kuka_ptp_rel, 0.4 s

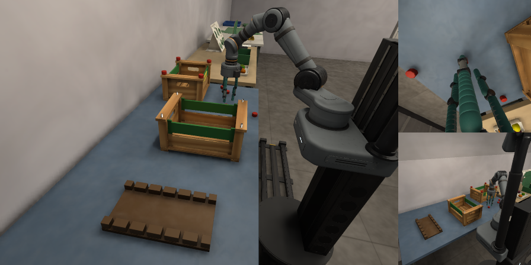R joints 66 -37 38 93 -15 58 -146, 475 -338 841, 0 1 -100, 98 19 0, 50. Torso joints 682. Base. Camera 398 798 1361, 17 -81 -56, -97 -22 3

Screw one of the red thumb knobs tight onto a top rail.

PTP_REL {A1 0.56, A2 -0.66, A3 4.21, A4 1.67, A5 2.76, A6 -7.24, A7 2.34}
